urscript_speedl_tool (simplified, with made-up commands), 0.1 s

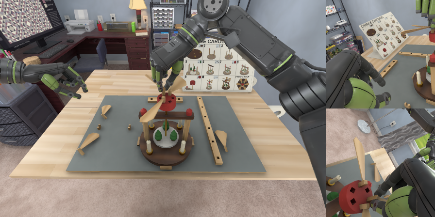R 0 231 352, -14 98 11, -88 -7 -48, 0, tips 16 36 125, 16 54 126, 6 45 62, -10 42 56, -22 41 51. L -265 261 368, 56 83 -2, -59 38 -71, 3, tips 15 -34 124, 15 -61 126, 6 -43 74, -10 -40 66, -21 -39 59. Base. Head 0 42. Camera 500, 0 67 74, 100 0 0

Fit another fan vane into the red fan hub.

right: speedl(in_tool([0.007, -0.005, 0.033, 0.00, 0.00, 0.00]), a=5)
right: rq_move(255)
right: set_thumb([0.000, 0.000, 0.000])
right: set_index([0.000, 0.000, 0.000])
right: set_middle([0.000, 0.000, 0.000])
right: set_ring([0.000, 0.000, 0.000])
right: set_little([0.000, 0.000, 0.000])
left: speedl(in_tool([0.000, 0.000, 0.000, 0.00, 0.00, 0.00]), a=5)
left: rq_move(244)
left: set_thumb([0.000, 0.000, 0.000])
left: set_index([0.000, 0.000, 0.000])
left: set_middle([0.000, 0.000, 0.000])
left: set_ring([0.000, 0.000, 0.000])
left: set_little([0.000, 0.000, 0.000])
set_base([0.000, 0.000, 0.00])
set_head([0.00, 0.00])
